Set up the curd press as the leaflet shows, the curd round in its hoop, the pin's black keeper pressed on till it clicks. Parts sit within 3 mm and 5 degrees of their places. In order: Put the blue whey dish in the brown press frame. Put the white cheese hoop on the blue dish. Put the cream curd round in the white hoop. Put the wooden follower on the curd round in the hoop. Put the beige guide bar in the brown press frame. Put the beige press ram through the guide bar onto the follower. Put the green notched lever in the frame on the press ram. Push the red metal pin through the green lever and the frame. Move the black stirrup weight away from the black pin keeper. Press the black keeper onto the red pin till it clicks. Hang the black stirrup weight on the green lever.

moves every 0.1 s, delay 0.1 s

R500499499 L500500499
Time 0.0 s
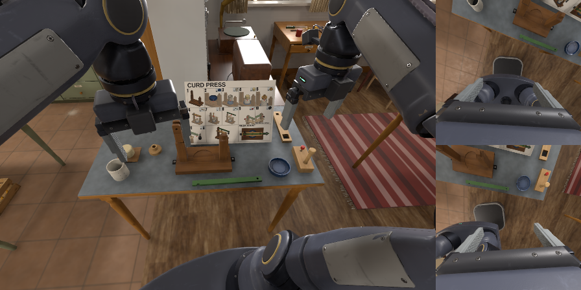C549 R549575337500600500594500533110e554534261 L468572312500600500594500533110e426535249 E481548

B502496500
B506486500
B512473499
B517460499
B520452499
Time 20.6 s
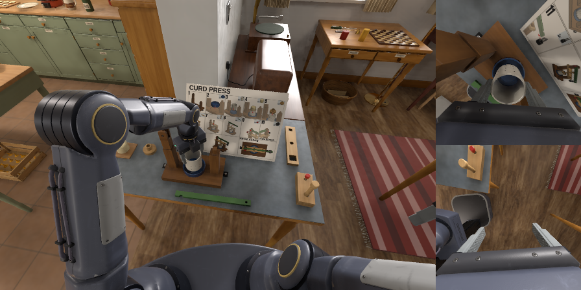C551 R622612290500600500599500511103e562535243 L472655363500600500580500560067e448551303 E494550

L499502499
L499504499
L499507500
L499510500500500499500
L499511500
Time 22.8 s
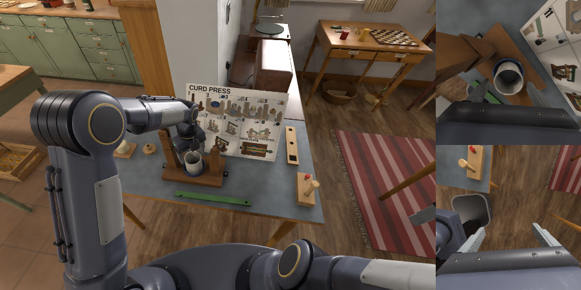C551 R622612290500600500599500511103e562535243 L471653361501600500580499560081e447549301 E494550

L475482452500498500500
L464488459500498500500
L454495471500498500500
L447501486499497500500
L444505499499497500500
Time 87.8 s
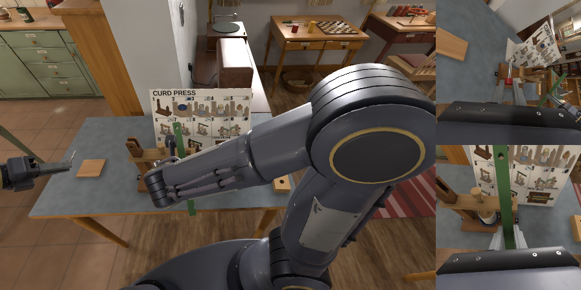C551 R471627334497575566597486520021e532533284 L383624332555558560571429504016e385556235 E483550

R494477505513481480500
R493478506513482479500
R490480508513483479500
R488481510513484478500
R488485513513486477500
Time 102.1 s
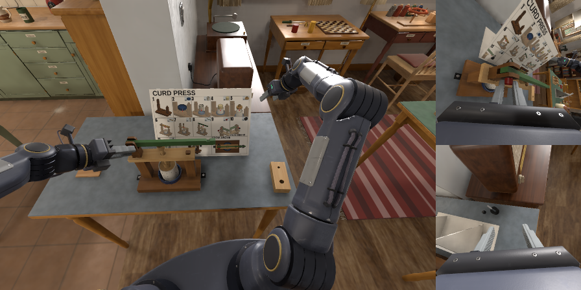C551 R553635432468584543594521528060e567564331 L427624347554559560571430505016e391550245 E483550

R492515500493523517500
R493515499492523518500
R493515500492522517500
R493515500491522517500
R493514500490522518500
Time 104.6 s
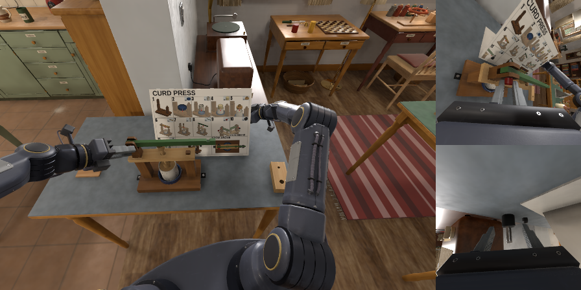C551 R527669443437558552436501423060e563591347 L427624347554559560571430505016e391550244 E483550

hold
hold
R499501501
R496503503
R492507506
R490509508
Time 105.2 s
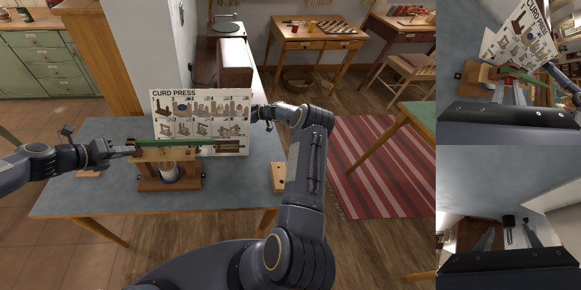C551 R526670444437557553436500424060e562593348 L427624347554559560571430505016e391550244 E483550

R489511509501500500500
R489510509
R491507507
R494504505
hold
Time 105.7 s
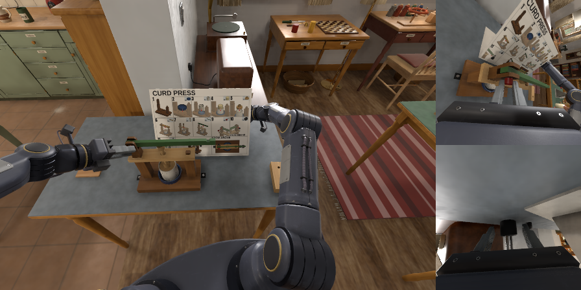C551 R521675448437557553436500423060e557600351 L427624347554559560571430505016e391550244 E483550

hold
hold
R501499499500500500460
R500499499500500500460
R500500499500500500460
hold
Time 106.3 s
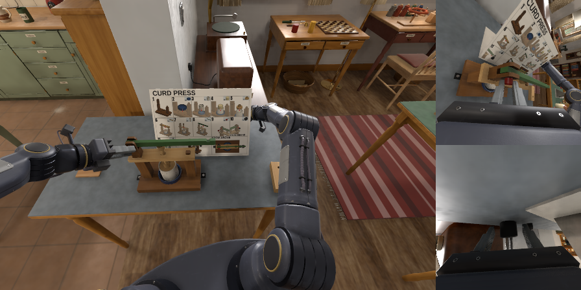C551 R520676449437557553436500424055e557601351 L427624347554559560571430505016e391550244 E483550

R501499500500500500460
R501499500500500500464
hold
R500499499
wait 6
R499499499
hold
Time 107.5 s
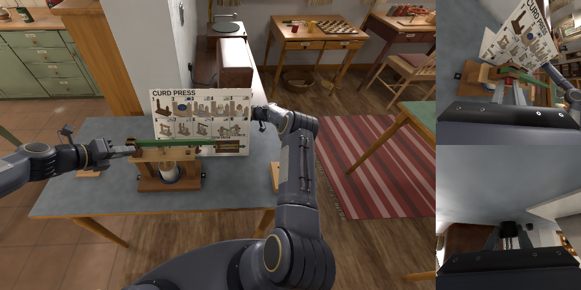C551 R520676449437557553436500424035e556602351 L427624347554559560571430505016e391550244 E483550

hold
hold
R503491498
R508482495
R517473487
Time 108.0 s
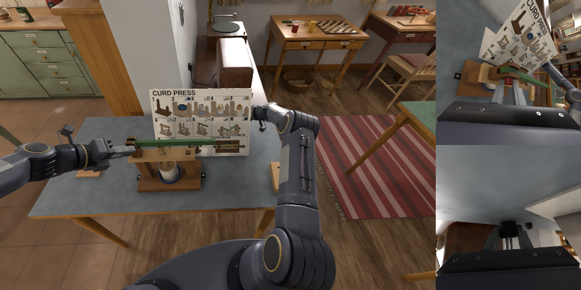C551 R520674449437557553436500424035e557601351 L427624347554559560571430505016e391550244 E483550

R526471476
R533474467
R535483461
R534491459
R535495457
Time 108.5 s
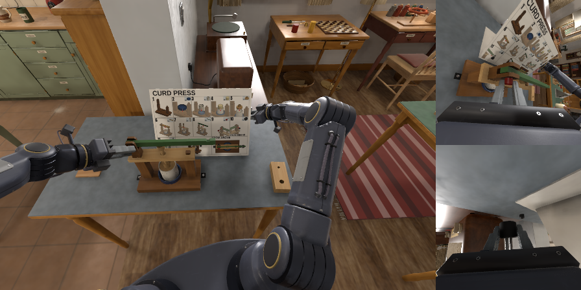C551 R535663434438557553435500424035e568583342 L427624347554559560571430505016e391550244 E483550

R535500456
R535505457
R530513462
R525520468e516503491
R516523479
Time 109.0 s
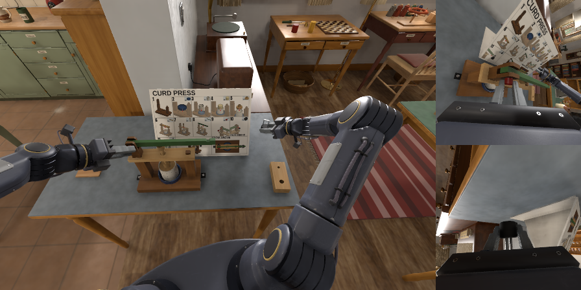C551 R552666414437557553435500424035e581575331 L427624348554559560571430505016e390550245 E483550

R509523489
R503518496
R501510498
R500504499
hold
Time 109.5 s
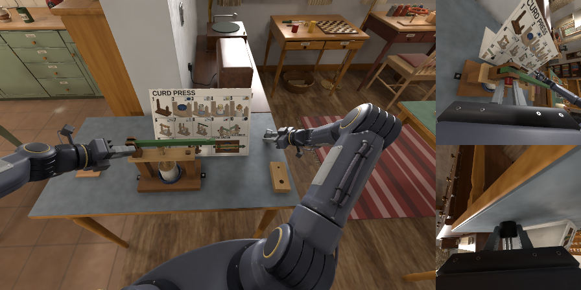C551 R556676410437557553436500423035e585580331 L427624347554559560571430505016e390550244 E483550

hold
hold
R500499499500500500517
hold
hold
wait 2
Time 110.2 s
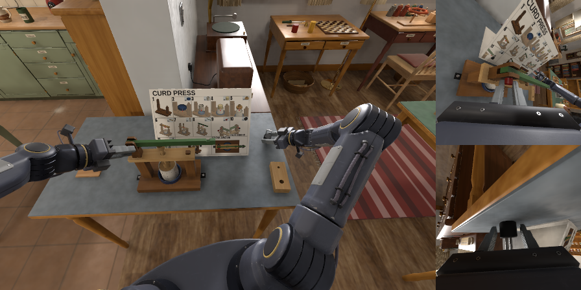C551 R556676410437557553436500424052e585580331 L427624347554559560571430505016e390551245 E483550

hold
R502499498
R505496496
R508488493
R510476491500499500500
R509463493500498500500
R504453498500497501500
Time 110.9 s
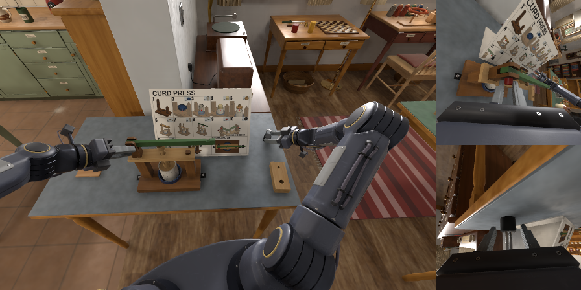C551 R559671407437557553436500423052e586576328 L427624348554559560571430505016e390551245 E483550

R496451508500496501500
R488456521500495501500
R479470533501494501500
R472487540501494501500
R469503541501495501500
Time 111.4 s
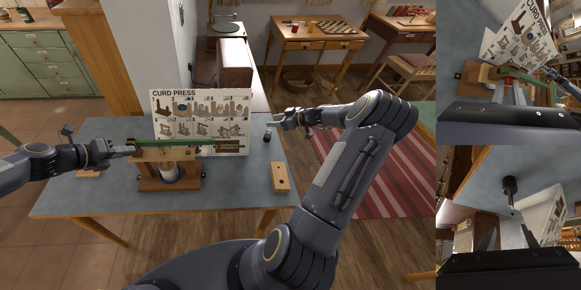C551 R555649415432556548442500418052e579568327 L427624348554559560571430505016e390551245 E483550

R466511541501495501500
R464515538501495501500
R460518533501494501500
R458520527501495501500
R456523521501495501500
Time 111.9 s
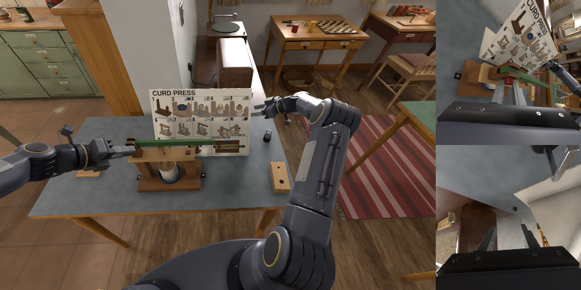C551 R536655435427555540451499413052e569586343 L427624347554559560571430505016e391550244 E483550

R455525515501496501500
R454526509501496501500
R459522505
R470516502501498500500
R484509500
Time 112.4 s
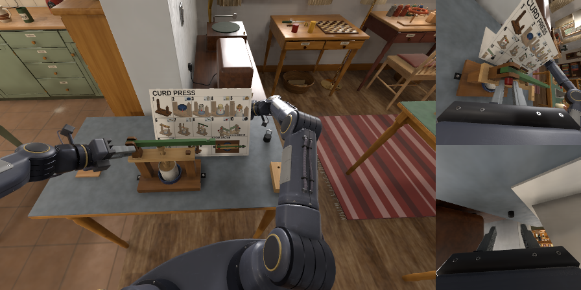C551 R513668442423554535458499409052e557602351 L427624347554559560571430505016e391550244 E483550

R494503499
R499500499
hold
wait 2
R499501500500500501490
R498503500
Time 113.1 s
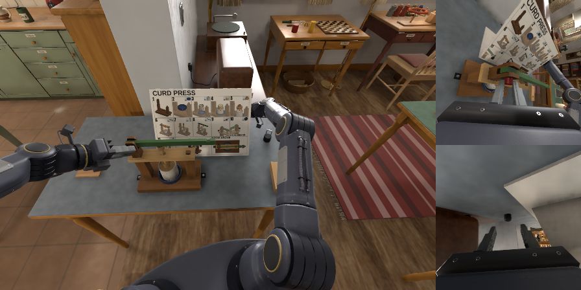C551 R509670442423553535459500409052e555604352 L427624347554559560571430505016e391550244 E483550

R496507501
R494508503
R492510503
R492510502
R494507502
